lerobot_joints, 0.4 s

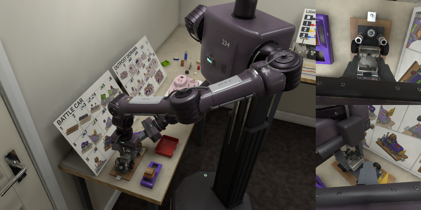R joints -33 -6 -21 108 25 -11 169, 438 -116 79, 88 -7 -48, -8 -100 0, 0. L joints 73 -11 -107 46 -69 -3 11, 488 -77 55, -1 0 -100, 67 -74 0, 41. Torso joints 855. Base. Camera 705 670 946, -34 -70 -62, -90 44 0
{"right_j1.pos": -33.1, "right_j2.pos": -6.3, "right_j3.pos": -21.0, "right_j4.pos": 108.0, "right_j5.pos": 24.6, "right_j6.pos": -11.3, "right_j7.pos": 168.9, "right_grip.pos": 0, "left_j1.pos": 72.7, "left_j2.pos": -11.4, "left_j3.pos": -107.1, "left_j4.pos": 46.2, "left_j5.pos": -68.7, "left_j6.pos": -2.7, "left_j7.pos": 11.4, "left_grip.pos": 38, "t1.pos": 854.9, "forward.pos": 0.0, "left.pos": 0.0, "turn_left.pos": 0.0}

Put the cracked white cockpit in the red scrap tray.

{"right_j1.pos": -32.7, "right_j2.pos": -6.4, "right_j3.pos": -20.5, "right_j4.pos": 107.0, "right_j5.pos": 24.4, "right_j6.pos": -12.6, "right_j7.pos": 169.2, "right_grip.pos": 0, "left_j1.pos": 72.9, "left_j2.pos": -11.4, "left_j3.pos": -106.9, "left_j4.pos": 46.2, "left_j5.pos": -69.0, "left_j6.pos": -2.6, "left_j7.pos": 11.4, "left_grip.pos": 33, "t1.pos": 854.3, "forward.pos": 0.2, "left.pos": 0.0, "turn_left.pos": 0.0}
